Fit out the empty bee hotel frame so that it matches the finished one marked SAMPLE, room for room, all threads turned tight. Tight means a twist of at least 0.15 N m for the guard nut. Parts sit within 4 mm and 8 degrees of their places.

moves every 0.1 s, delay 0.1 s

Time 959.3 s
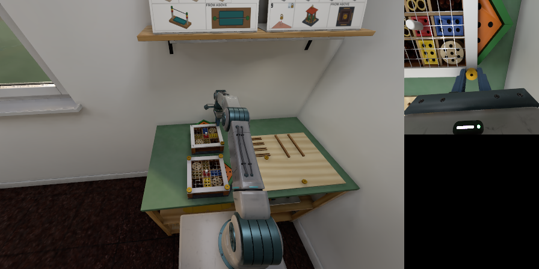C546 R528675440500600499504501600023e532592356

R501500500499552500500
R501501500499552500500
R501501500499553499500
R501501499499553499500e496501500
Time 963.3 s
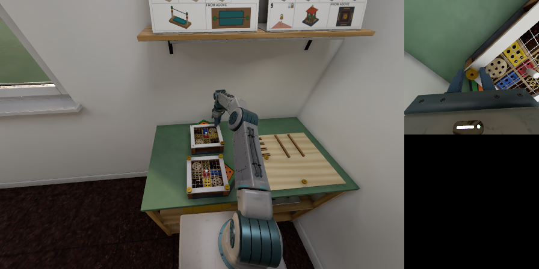C546 R528676440500600499443499418035e540595356

hold
R500500500500500500500
R501500500
R500500500500504500500
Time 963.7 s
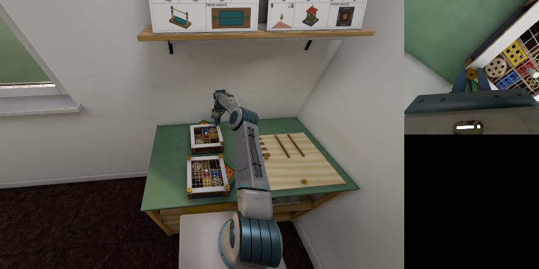C546 R528675440500600499443500418023e540595356

R500500500500523500500
R500500500500543500500
R500500500500553500500
R500500500500555500500
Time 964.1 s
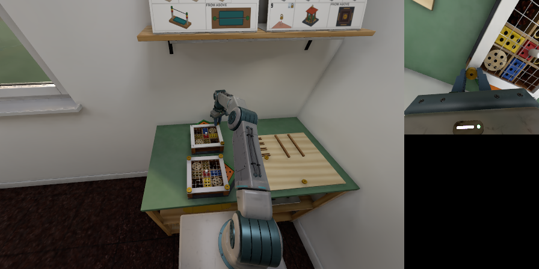C546 R528675440500600499414500449023e539594356

R500500500499555500500
R500500500499555500500
R500500500500555500500e497499500
R500500500500555500500
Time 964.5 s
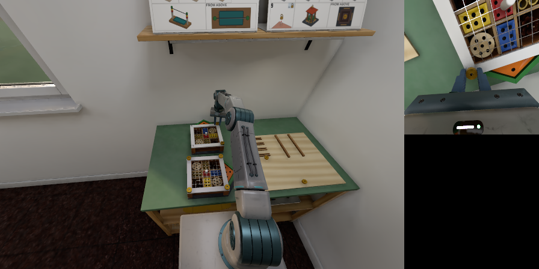C546 R528675440500600499408501538023e536593356

R500500500500555500500
R500500500500555500500
R500500500500555500500
R500501500500555500500
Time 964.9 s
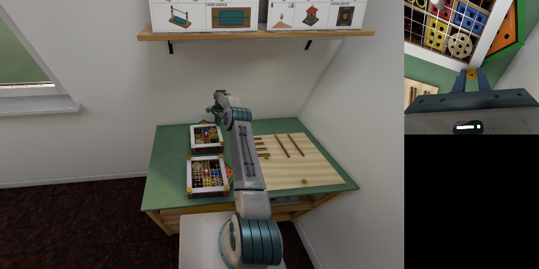C546 R528675440500600499465501594023e533592356

R500501500499555500500
R500501500499555500500
R500501500499555500500
R500501500499555500500
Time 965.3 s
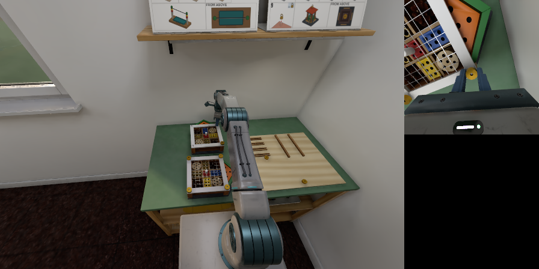C546 R528675440500600499535501594023e531592356

R500501500499554499500
R500501500499553499500
R500501500500545500500
R500501500500535500500
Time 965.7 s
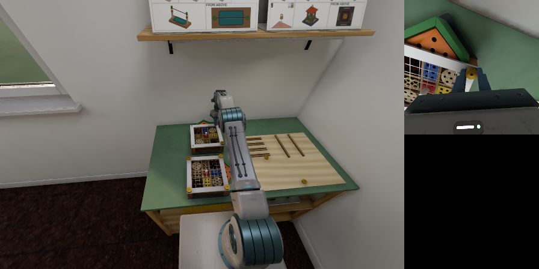C546 R528675440500600499594500535023e527593356

R500501500500525500500
R500501500500517500500
R500501500500509500500
hold
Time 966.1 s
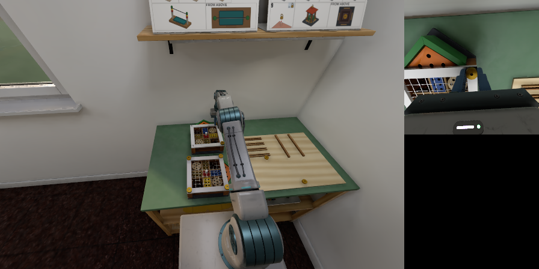C546 R528675440500600499600500510023e526593356

hold
R500501500500501500515
hold
hold
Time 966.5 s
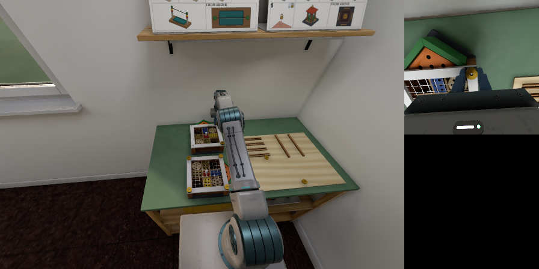C546 R528676440500600499600500509038e526593356

hold
R500499500500499500500
R500497500500493500500
R500495500500484500500
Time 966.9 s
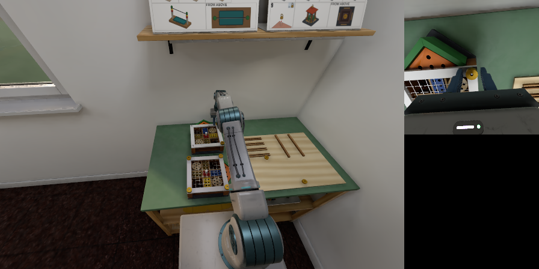C546 R528675440500600499599500513038e526593356

R500491500500474500500
R502489498500466500500
R514487488500463500500
R527487476500463500500
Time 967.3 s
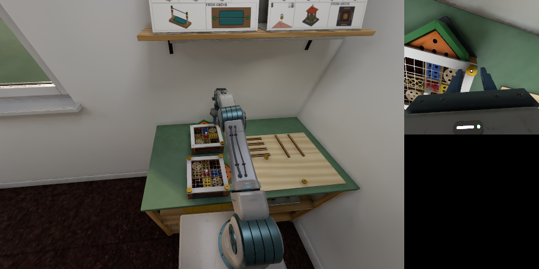C546 R530671438500600499583500556038e529587354

R539490465500465500500
R544495460500466500500
R547499458500467500500
R548500458500467500500
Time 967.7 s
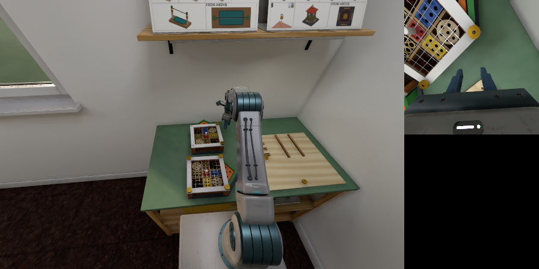C546 R548668422501600500545500589038e539568345

R548501457500467500500e537472476
R547502457500466500500e538476476
R548502458500466500500e536480476
R547503458500467499500e535484475
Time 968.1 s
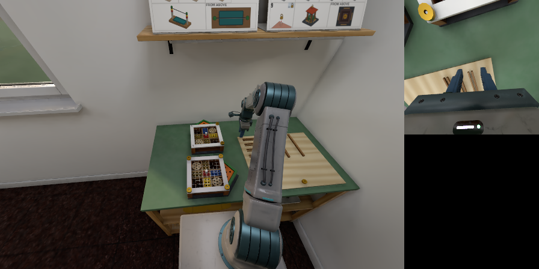C546 R569669404500600500497500600038e555557335

R547504458499467499500
R548504458499467500500
R548504458500467500500
R548505457500467500500
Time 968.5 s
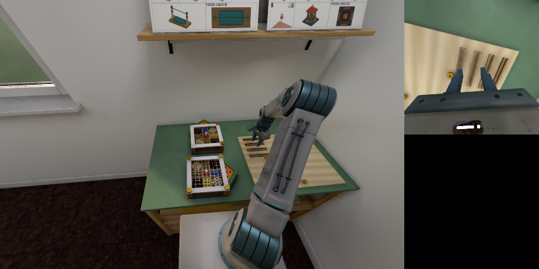C546 R589671385500600500450500586038e570552323

R547505458500467500500
R548506458499467499500
R548507458499466499500
R547507458500466500500
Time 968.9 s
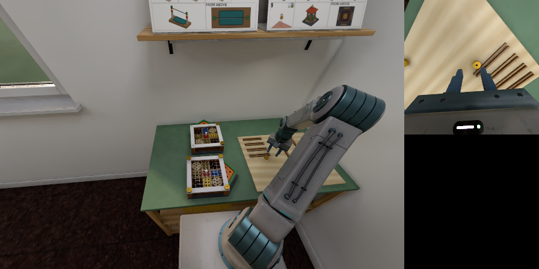C546 R609673367500600500414500552038e584551310

R547508458500467500500e536507465
R547509458500468499500
R546510459500468499500
R544511461499470500500
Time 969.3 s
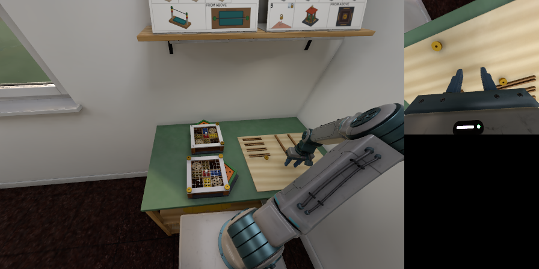C546 R629678349500600500400500506038e598555295

R538512467499477500500
R530512473500485500500
R520511482500493499500
R512511488
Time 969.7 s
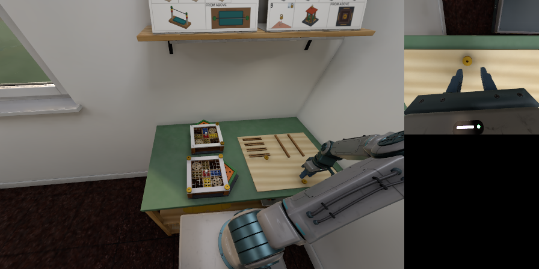C546 R642683337500600500402500481038e607561286

R506507495
hold
hold
hold
R499509501
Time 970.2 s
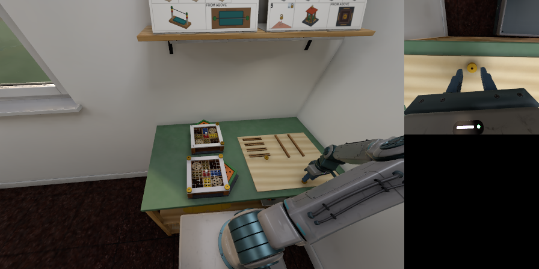C546 R643684335500600500402500481038e608562286

R498517501
R499519500
R500515500500499500500
R500509500
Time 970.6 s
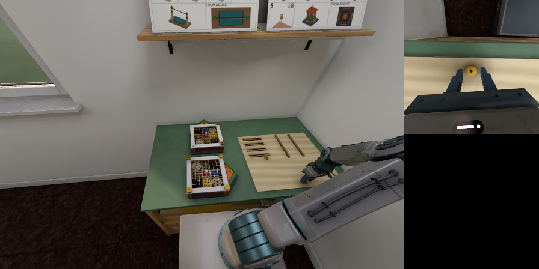C546 R643691335500600500402500481038e610566288

hold
hold
hold
R499500500500500500475
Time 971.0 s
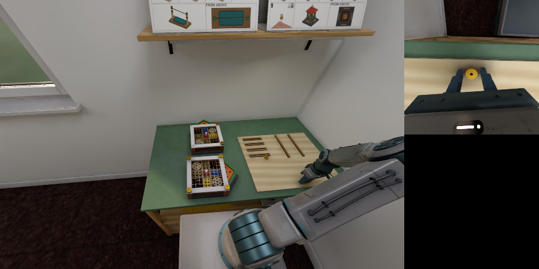C546 R643692336500600500402500480038e610566289

hold
R500500500
hold
R500494500
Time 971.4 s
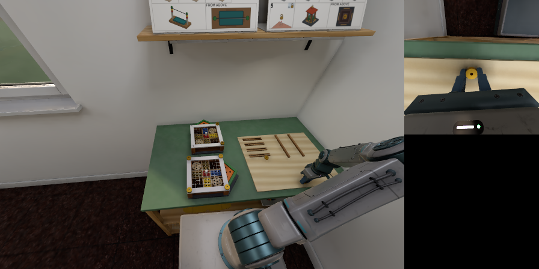C546 R643692336500600500402500480023e610566289

R499485500
R488479503500493500500
R470479510500481500500e488482495
R455481515500471500500
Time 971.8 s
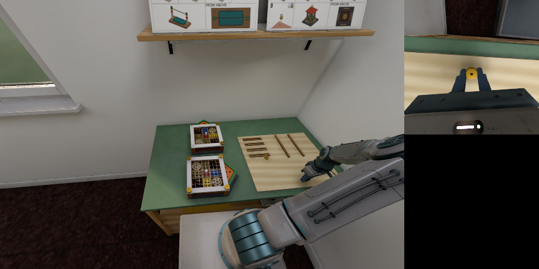C546 R639686337500600500404500473023e608563288

R447483518500465500500
R443484519500462500500
R442486519499462500500
R442487519499462500500
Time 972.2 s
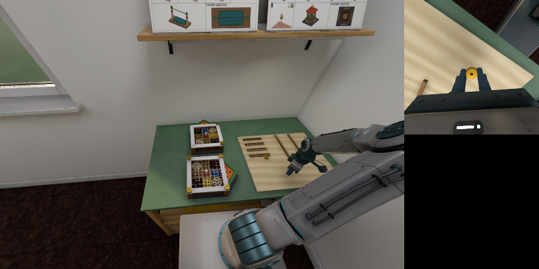C546 R614678346501600500436500423023e599553290

R442487520500462501500e488492508
R442488519500462501500e490494509
R442489519500462500500e489495512
R441489520500462500500e489497515
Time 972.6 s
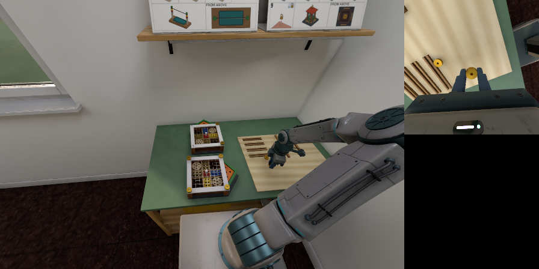C546 R589673354500600500488500401023e593549295

R441489519500462500500
R442489519500462500500
R442490519500462501500
R441491519500462501500
